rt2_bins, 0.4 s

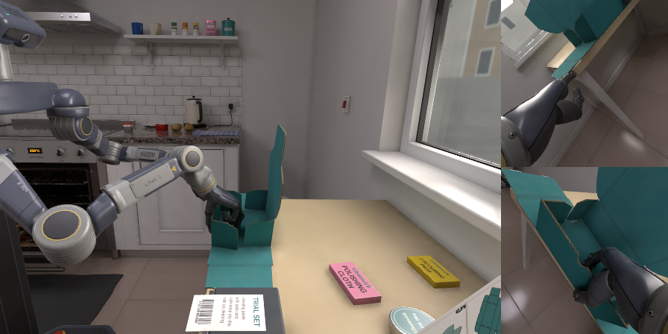R 605 -36 839, -6 -3 -100, 91 41 -7, 42, tips 15 16 124, 23 70 125, 6 77 125, -10 41 65, -22 39 58. L 514 302 765, 22 -13 -97, -83 50 -26, 50, tips 27 -83 87, 27 -144 97, 5 -153 102, -10 -37 59, -21 -38 54. Base. Camera 662 -822 1231, 3 96 -26, 100 -3 1

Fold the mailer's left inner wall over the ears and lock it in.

0 128 128 128 128 128 128 138 128 128 128 128 128 128 128 128 128 128 128 128 128 128 128 133 129 157 134 126 115 123 128 128 128 128 128 128 127 128 129 128 128 128 128 128 128 128 128 128
